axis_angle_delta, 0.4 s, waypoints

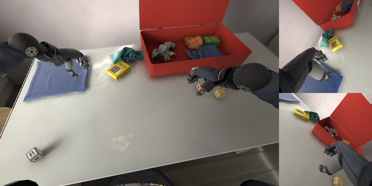R 470 -231 97, 10 4 -99, 95 30 11, 45, tips 15 16 124, 21 77 125, 4 77 125, -13 78 122, -27 79 109. L 556 262 107, 5 -3 -100, -85 52 -5, 42, tips 15 -18 124, 21 -76 125, 4 -75 125, -13 -76 122, -28 -78 109. Base. Head 0 54. Camera 124 0 531, 59 0 -81, 0 -100 0

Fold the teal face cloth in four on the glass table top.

right position: 0.0 0.0 0.0; thumb: 0.0 0.0 0.0; index: 0.0 0.0 0.0; middle: 0.0 0.1 0.0; ring: 0.0 0.0 0.0; little: 0.0 0.1 0.0
left position: 14.6 -6.5 -1.0; rotation: -0.40 -0.84 0.36 1.9; gripper: 4.2; thumb: 0.0 0.0 0.0; index: 0.0 0.0 0.0; middle: 0.0 0.0 0.0; ring: 0.0 0.0 0.0; little: 0.0 0.0 0.0
base: 0.0 0.0 0.0
head: -0.2 -0.1
